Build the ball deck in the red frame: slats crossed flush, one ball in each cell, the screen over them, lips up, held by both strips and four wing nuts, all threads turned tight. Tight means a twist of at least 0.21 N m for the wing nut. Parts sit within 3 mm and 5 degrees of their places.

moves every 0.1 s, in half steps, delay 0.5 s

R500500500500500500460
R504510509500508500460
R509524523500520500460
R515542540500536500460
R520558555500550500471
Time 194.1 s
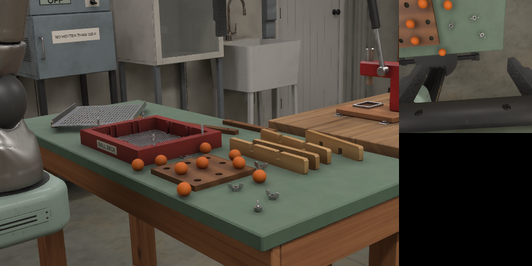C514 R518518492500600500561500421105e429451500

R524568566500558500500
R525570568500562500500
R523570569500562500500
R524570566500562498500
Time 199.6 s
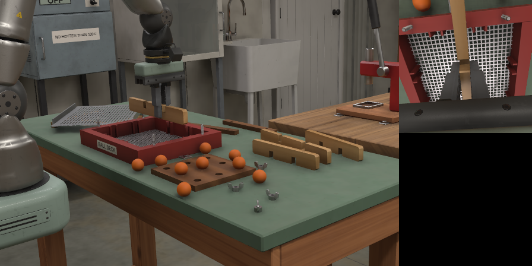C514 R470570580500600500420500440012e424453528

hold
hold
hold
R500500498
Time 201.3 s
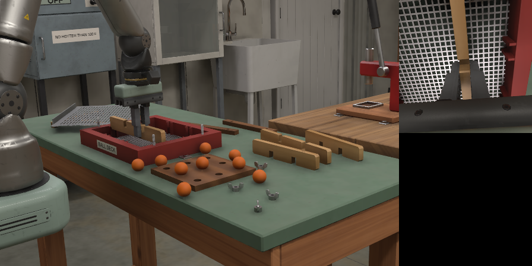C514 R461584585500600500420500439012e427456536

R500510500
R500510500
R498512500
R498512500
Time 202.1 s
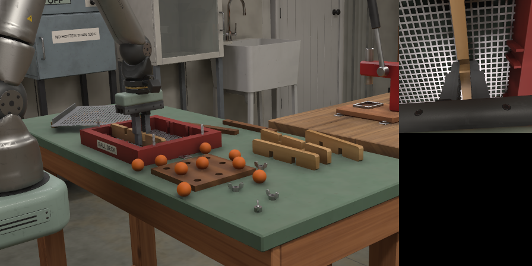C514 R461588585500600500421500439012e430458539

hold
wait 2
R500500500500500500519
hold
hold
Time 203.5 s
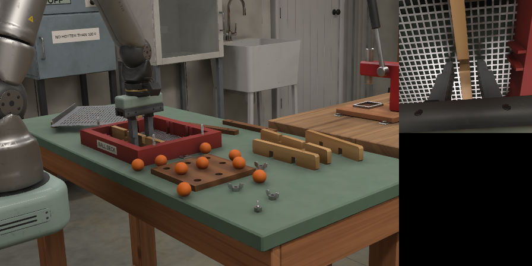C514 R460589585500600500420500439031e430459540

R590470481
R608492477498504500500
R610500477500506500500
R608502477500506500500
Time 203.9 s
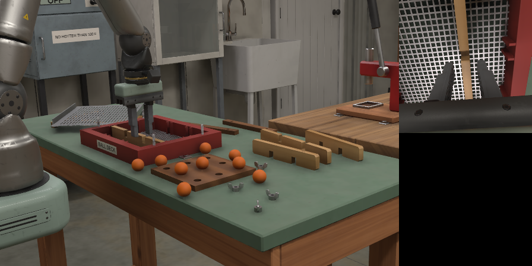C514 R462577584500600500420500440031e424454531

R608502477500504500500
R608502477500504500500
R610502477500506498500
R610502477500506498500
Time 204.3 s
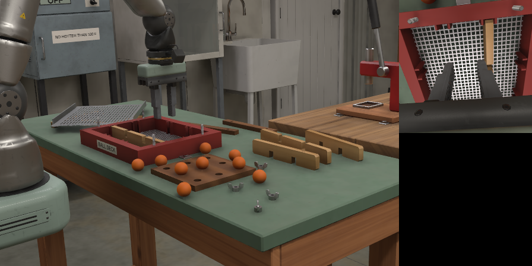C514 R482570580500600500418500442031e432456531

R606500478500506500500
R608500477500506500500
R608502477
R606502478502504498500
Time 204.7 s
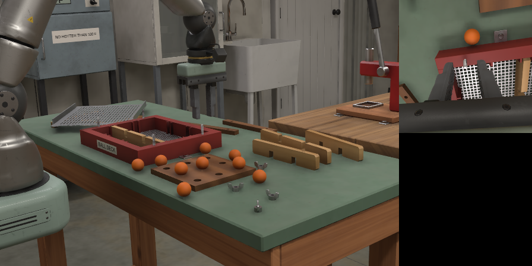C514 R506571575499600500416500445031e445463534

R602502478502506498500
R582502483
R557502488500502500500
R529498494
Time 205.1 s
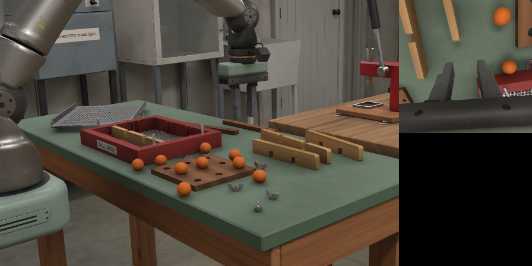C514 R532571569499600500414499449031e459472535

R510500498
hold
hold
R500520500
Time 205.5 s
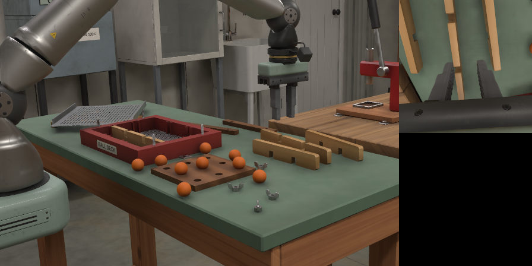C514 R549571566500600500413500451031e470483535

R500542500e510512498
R498566502e516520501
R498574502
R498566502
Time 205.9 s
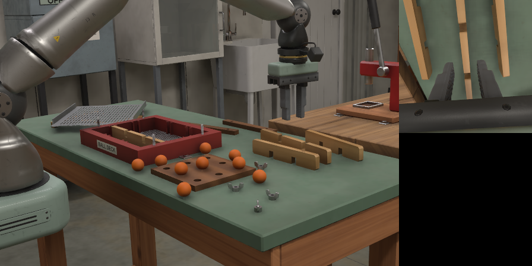C514 R551572565500600500412500452031e471484535

R500544500
R500522500
R500510500
hold
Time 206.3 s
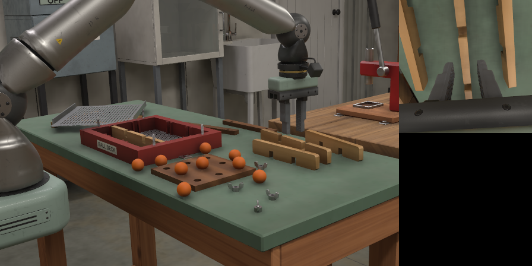C514 R551584565500600500412500452031e474488536

hold
R500500500500500500470
hold
hold
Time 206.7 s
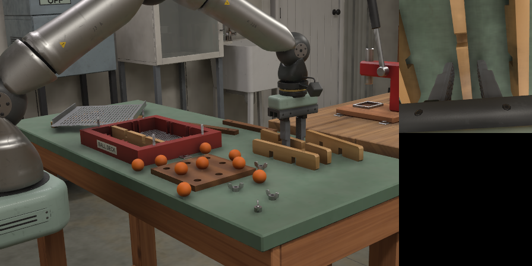C514 R551591565500600500412500452031e476491537

hold
hold
hold
R500476500
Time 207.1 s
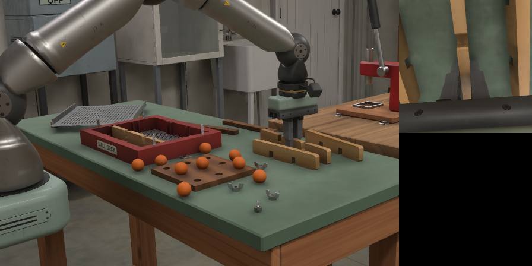C514 R551591565500600500412500452012e476491537

R495450503
R478426511500498500500
R457418519
R432430529500496500500
R413452535500496500500
R406474540498496500500
R403488543498494500500
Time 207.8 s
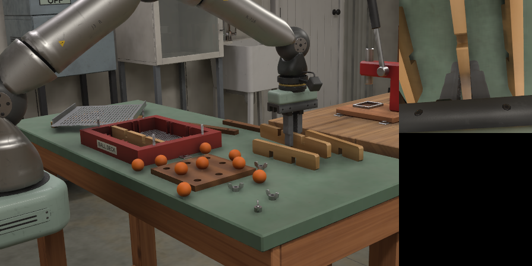C514 R550583566500600500413500451012e472486536

R401496543500494502500
R400498541500496502500
R400498541500496500500
R401500543500494500500
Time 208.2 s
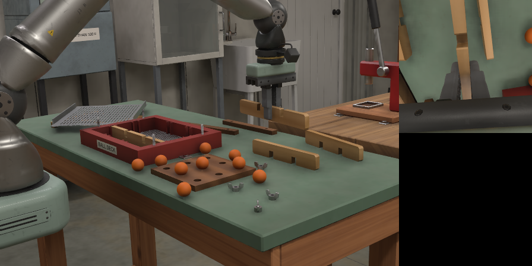C514 R534570573501600500414501449012e458473537

R399500544500494502500
R401500545500494502500
R401500543
R400502541500496500500e463486500
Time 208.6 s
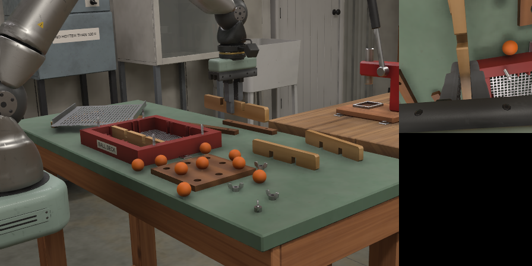C514 R510569583500600500416500445012e446465538

R406516540500494500500
R418534536
R448544523
R479542508500498500500
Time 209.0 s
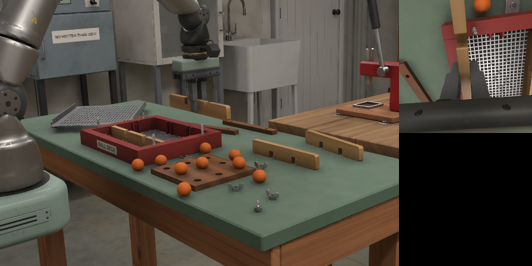C514 R491569592500600500418500442012e435460539

R496528501
hold
R500500500
hold
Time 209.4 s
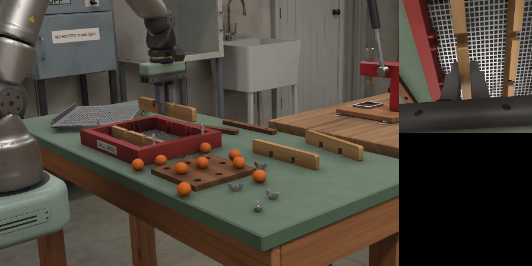C514 R472574600500600500420500440012e431460542

hold
R502500500
R502502500
R500506500
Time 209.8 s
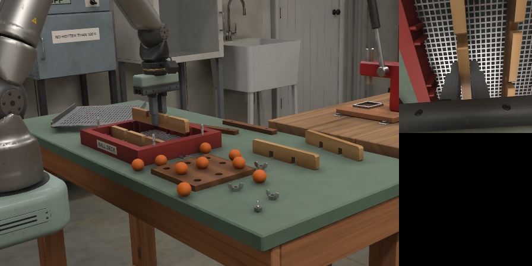C514 R470579601500600500421500439012e432461544

R500510500
R500512500
R500512500
R500510500
R500510500
R500512500
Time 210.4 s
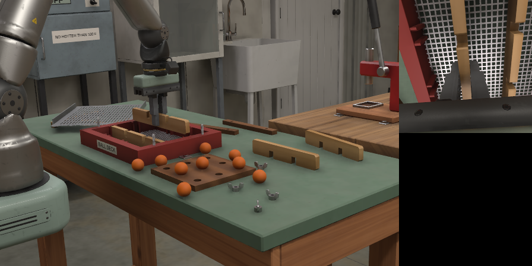C514 R470580601500600500421500439012e432462545

R500512500
R500510500
R500510500
R500512500
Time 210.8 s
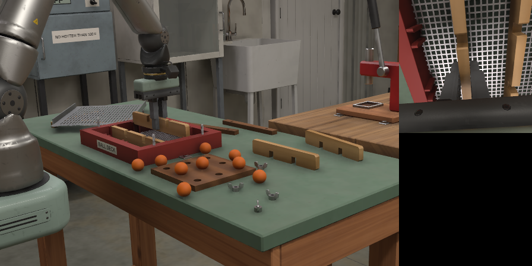C514 R471583601500600500421500439012e433463546

R500512500
R500510500
R500510500
R500510500
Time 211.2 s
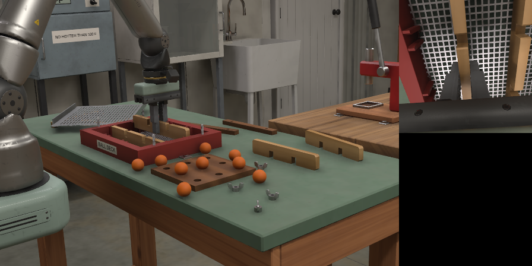C514 R471585601500600500421500439012e434464547

R500512500
R500508500
R500504500
hold
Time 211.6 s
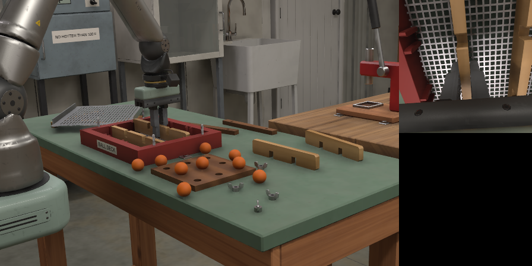C514 R471588601500600500421500439012e435465548

hold
R500500500
hold
hold
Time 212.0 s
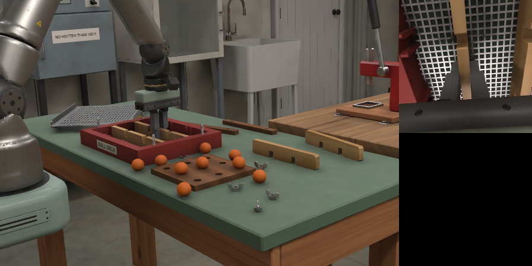C514 R471589601500600500421500439012e435465549

hold
R500500500500500500519
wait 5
R500480500
R502456498
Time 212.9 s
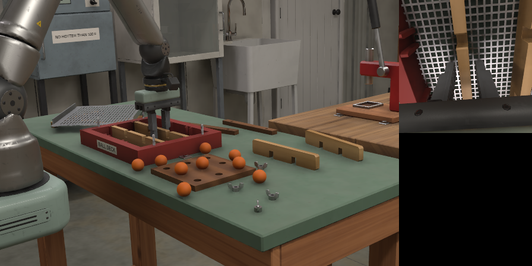C514 R471589601500600500421500439031e435465549

R514434491
R533424481
R554434466
R571452456
R581472450
R585484447
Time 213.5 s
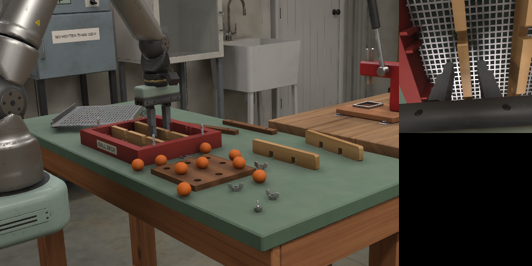C514 R472581600500600500421500439031e433462545

R587492447
R587492447
R586492445
R586494445500502500500
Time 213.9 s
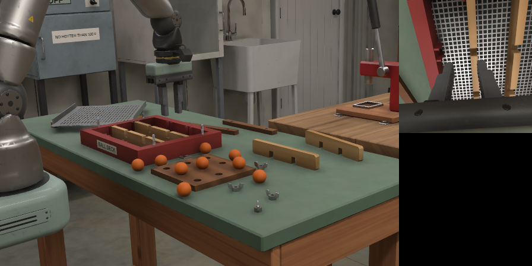C514 R484570592500600500421500439031e434459537

R587494447
R587494447
R587492447
R581494450
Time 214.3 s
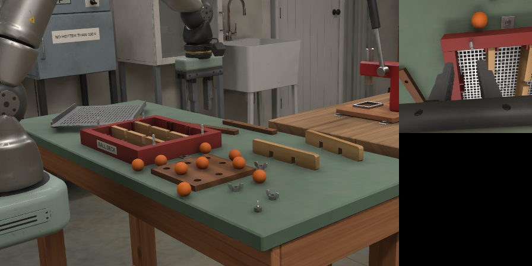C514 R503568580500600500421500439031e442461534

R563496460
R543496472
R522498487
hold
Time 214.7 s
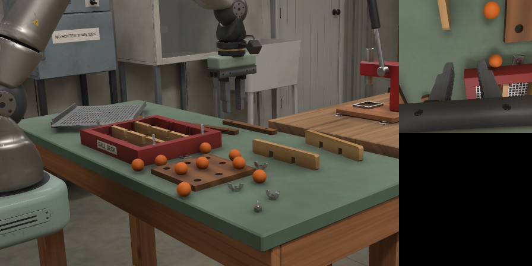C514 R524566567500600500420500440031e452466532

hold
hold
B500499500
B500490500
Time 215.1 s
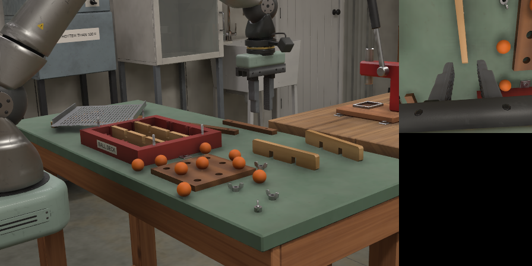C514 R534565561500600500420500440031e458469531

B500476500
B500465500
B500465500
B500475501
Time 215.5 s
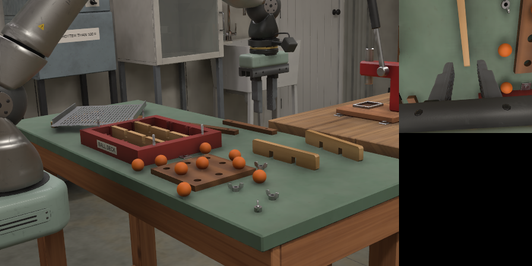C514 R535565560500600500420500440031e458469531

hold
hold
hold
hold
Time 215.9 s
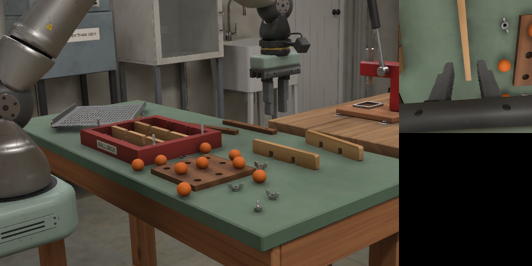C514 R542565550500600500420500440031e465469521

hold
hold
R500516500
R500536500
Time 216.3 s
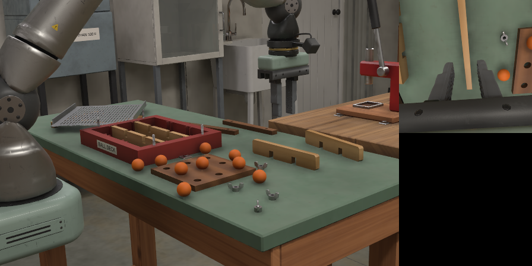C514 R544565549500600500420500440031e467469519

R500560498
R500574498
R502578500
R500572500
R500554500
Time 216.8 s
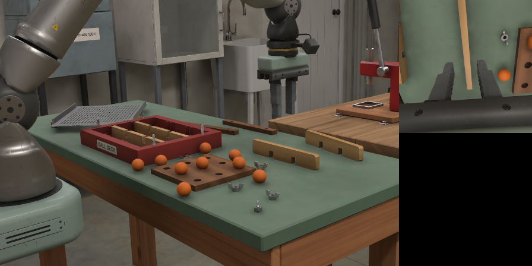C514 R544569549500600500420500440031e468471519

R500536500
R500520500
R500508500
hold
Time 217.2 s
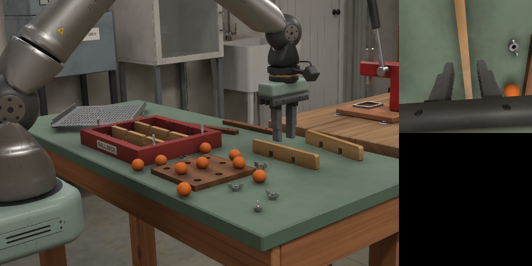C514 R544583549500600500420500440031e473476522

R500502500500500500470
R500500500
hold
hold
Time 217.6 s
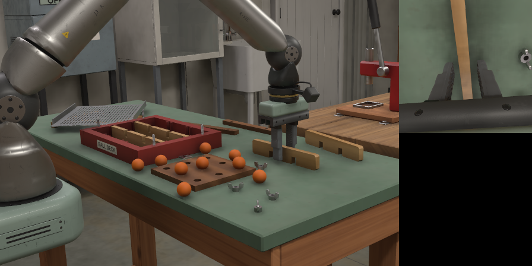C514 R544590549500600500420500440031e475478523

hold
hold
R498474500
R495448503500498500500
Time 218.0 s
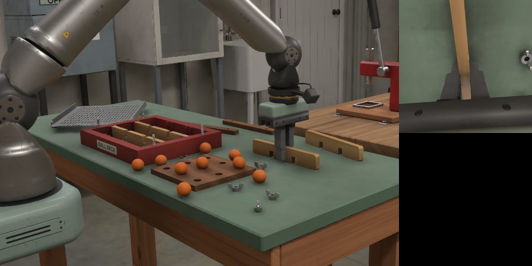C514 R544591549500600500420500440011e475479523

R478426513500488500500
R458420525500478500500
R435430540500466500500
R419452552500458500500
R412476557498454500500
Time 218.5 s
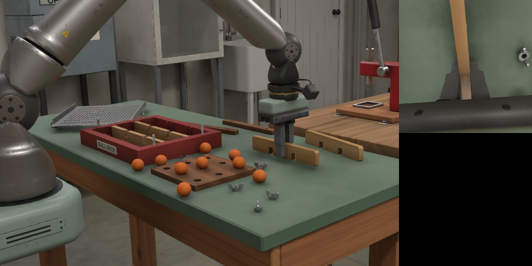C514 R543585549500600500420500439011e473476522

R407488561498452502500
R406496559500452502500
R408500558500452500500
R406500559500452500500
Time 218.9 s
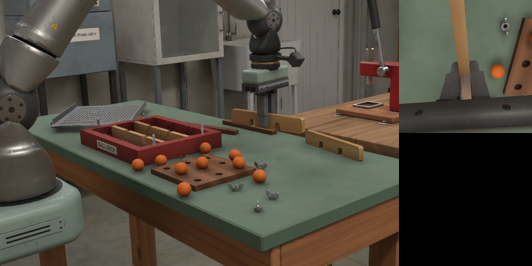C514 R528570559501600500441501419011e461466520

R407500561500452502500
R406498559500450502500
R406500559500450500500
R407500561500452500500e482496510
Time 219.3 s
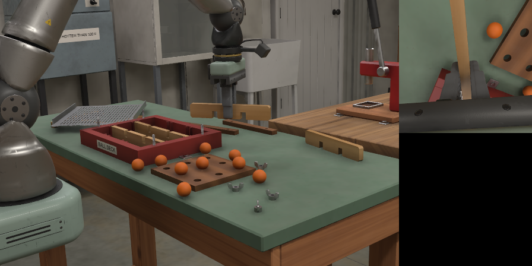C514 R510569570500600500470500405011e451461522

R408500560500452500500
R408500558500452502500
R406502559500452502500
R412516557500454500500
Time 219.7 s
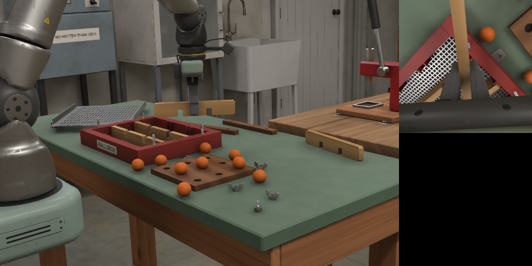C514 R489569584500600500507500400011e444459524

R421532551500460500500
R449544531500474500500
R478544513
R497528503
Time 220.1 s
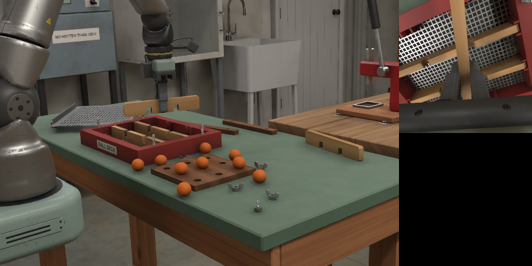C514 R469569597500600500543500410011e441459528

R500510500
hold
hold
hold
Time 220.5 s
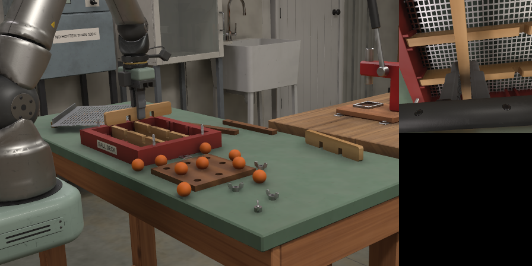C514 R457578604500600500560500420011e441463535

hold
R500502498
R500506498
R500510500
R500512500
R500512500
R500510500
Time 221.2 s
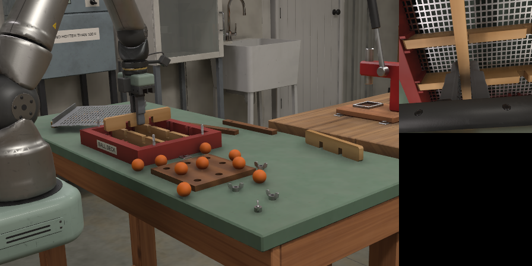C514 R457579604500600500560500420011e441463536

R500510500
R500512500
R500512500
R500512500
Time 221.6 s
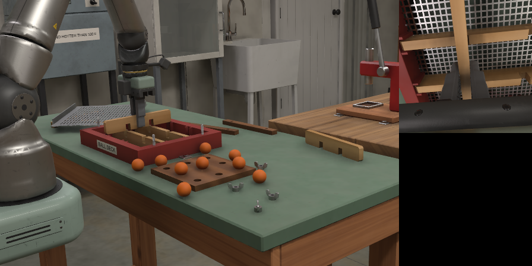C514 R457581604500600500560500420011e442464537

R500510500
R500510500
R500510500
R500512500
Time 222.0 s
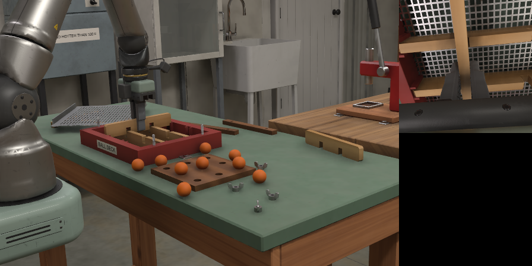C514 R457584604500600500560500420011e443465538

R500512500
R500512498
R500512498
R500508500
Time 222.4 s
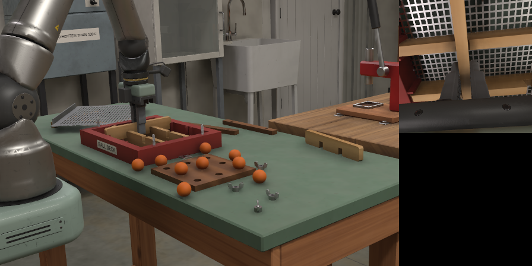C514 R457586604500600500560500420011e443466539

hold
R500500500
hold
hold
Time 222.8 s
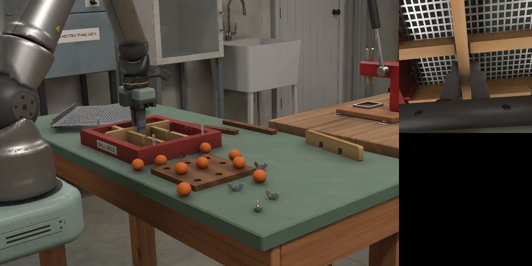C514 R457589604500600500560500420011e444467541

R500500500500500500519
hold
hold
hold
hold
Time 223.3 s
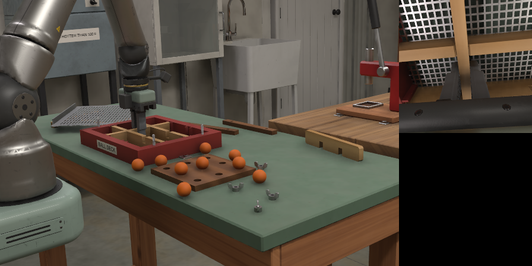C514 R457590604500600500560500420011e444467541

hold
R500476500
R502450500
R507424496500498500500
R521414493500492500500
R552434483500482500500
R582464472500474500500
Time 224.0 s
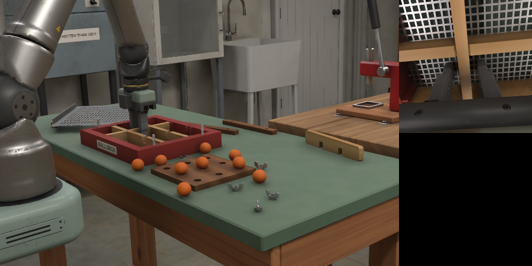C514 R457589604500600500560500420030e443466540

R597484467500468502500
R599492465500466500500
R601498464500466500500
R603498466500466500500
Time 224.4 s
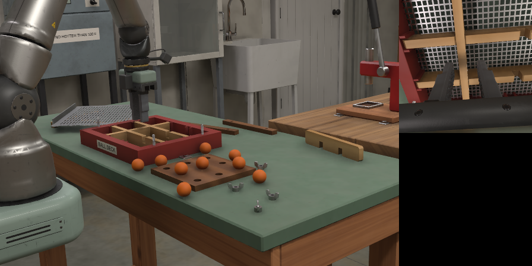C514 R462572602500600500565500424030e441461531

R603496466500466500500e551518479
R601496464500466498500e552520477
R601496464500466498500
R599496467500466500500
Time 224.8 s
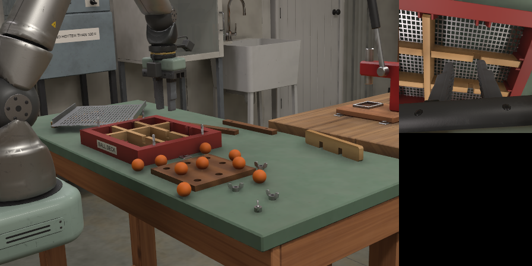C514 R481569595500600500580500440030e450462526

R601496466500466500500
R601496464500466498500
R601496464500468498500
R601496466500468500500
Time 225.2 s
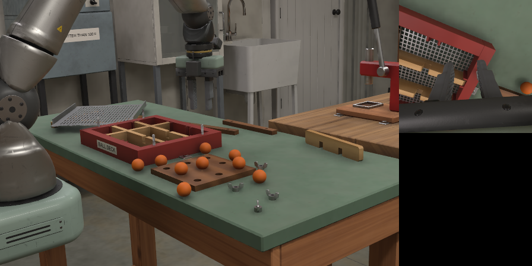C514 R504568588500600500593500463030e461466521

R601496466500466500500
R601496464500466498500
R599496465502466498500
R599498467502466500500
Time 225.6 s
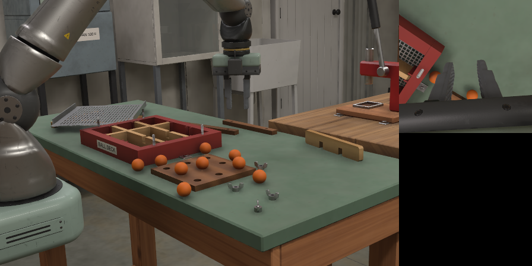C514 R526567580500600500599500488030e472473517

R601498466500468500500
R596498470500468498500
R576496474500474498500
R551498481500482498500
